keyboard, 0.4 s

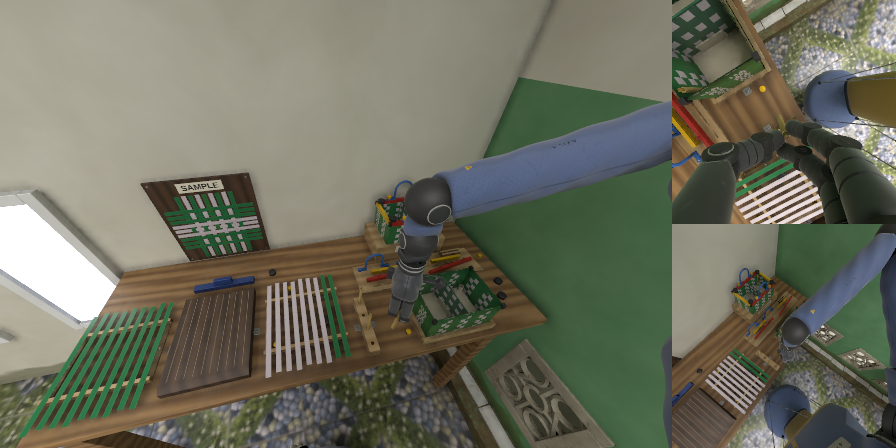R 177 597 332, 1 100 -4, -36 -4 -93, 0, tips 0 -11 175, 15 11 178, -15 1 174. Base. Camera 825, 0 65 76, 100 0 0

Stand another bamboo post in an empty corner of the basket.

> d79 r45 w16 k3 q8 l1
